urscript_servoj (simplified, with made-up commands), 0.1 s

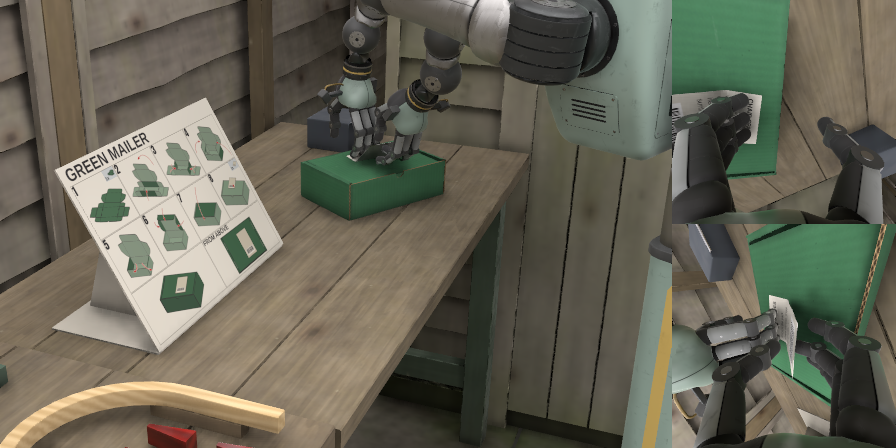R joints 110 -7 -124 104 -70 -28 29, 574 15 127, 68 -9 -73, -72 10 -68, 13, tips 0 -13 144, 23 36 148, 0 17 142, -23 35 148. L joints 98 -3 -118 52 -66 16 -38, 682 4 102, 15 -2 -99, 98 -12 16, 80, tips 0 50 145, 23 -48 146, 0 -48 146, -23 -48 146. Torso joints 726. Base. Camera -632 1334 702, 66 -65 -39, -70 -71 1
right: servoj([1.9184, -0.1145, -2.1674, 1.8184, -1.2225, -0.4851, 0.5103])
right: rq_move(230)
right: set_thumb([0.000, -0.013, 0.144])
right: set_index([0.023, 0.036, 0.148])
right: set_middle([0.000, 0.017, 0.142])
right: set_ring([-0.023, 0.035, 0.148])
left: servoj([1.7092, -0.0598, -2.0620, 0.9074, -1.1434, 0.2877, -0.6585])
left: rq_move(94)
left: set_thumb([0.000, 0.050, 0.145])
left: set_index([0.023, -0.048, 0.146])
left: set_middle([0.000, -0.048, 0.146])
left: set_ring([-0.023, -0.048, 0.146])
set_torso([0.726])
set_base([0.000, 0.000, 0.0000])

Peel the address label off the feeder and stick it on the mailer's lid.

right: servoj([1.9198, -0.1130, -2.1662, 1.8194, -1.2223, -0.4832, 0.5083])
right: rq_move(218)
right: set_thumb([0.000, -0.014, 0.144])
right: set_index([0.023, 0.041, 0.148])
right: set_middle([0.000, 0.023, 0.143])
right: set_ring([-0.023, 0.040, 0.148])
left: servoj([1.6986, -0.0471, -2.0600, 0.9361, -1.1231, 0.2519, -0.6438])
left: rq_move(86)
left: set_thumb([0.000, 0.049, 0.145])
left: set_index([0.023, -0.052, 0.147])
left: set_middle([0.000, -0.051, 0.147])
left: set_ring([-0.023, -0.050, 0.147])
set_base([0.000, 0.000, 0.0003])
